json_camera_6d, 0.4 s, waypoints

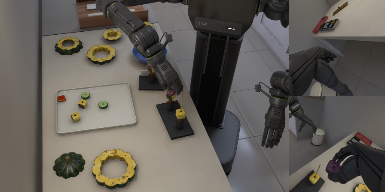R 105 -30 1191, 25 59 77, 48 61 -63, 28, tips 12 18 104, 20 59 105, 5 59 105, -8 36 47, -18 35 43. L 437 137 1245, 0 72 70, 31 -66 68, 81, tips 13 10 103, 18 -89 104, 3 -90 105, -11 -90 102, -24 -88 86. Base. Camera 1850, 0 -72 -70
{"right": {"position": [0.105, -0.030, 1.191], "rotation": [0.840, -0.527, 0.128, 0.480, 0.611, -0.630], "gripper": 0.028, "thumb": [0.012, 0.018, 0.104], "index": [0.020, 0.059, 0.105], "middle": [0.005, 0.059, 0.105], "ring": [-0.008, 0.036, 0.047], "little": [-0.018, 0.035, 0.043]}, "left": {"position": [0.437, 0.137, 1.245], "rotation": [-0.951, -0.216, 0.220, 0.309, -0.664, 0.681], "gripper": 0.081, "thumb": [0.013, 0.010, 0.103], "index": [0.018, -0.089, 0.104], "middle": [0.003, -0.090, 0.105], "ring": [-0.011, -0.090, 0.102], "little": [-0.024, -0.088, 0.086]}, "base": [0.000, 0.000, 0.000]}

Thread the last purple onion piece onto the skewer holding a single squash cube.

{"right": {"position": [0.129, -0.036, 1.202], "rotation": [0.840, -0.527, 0.128, 0.479, 0.611, -0.630], "gripper": 0.013, "thumb": [0.015, 0.042, 0.096], "index": [0.018, 0.045, 0.101], "middle": [0.004, 0.048, 0.101], "ring": [-0.008, 0.036, 0.047], "little": [-0.018, 0.034, 0.043]}, "left": {"position": [0.437, 0.137, 1.245], "rotation": [-0.951, -0.216, 0.220, 0.309, -0.664, 0.681], "gripper": 0.081, "thumb": [0.013, 0.010, 0.103], "index": [0.018, -0.089, 0.104], "middle": [0.003, -0.090, 0.105], "ring": [-0.011, -0.090, 0.102], "little": [-0.024, -0.088, 0.086]}, "base": [0.000, 0.000, 0.000]}
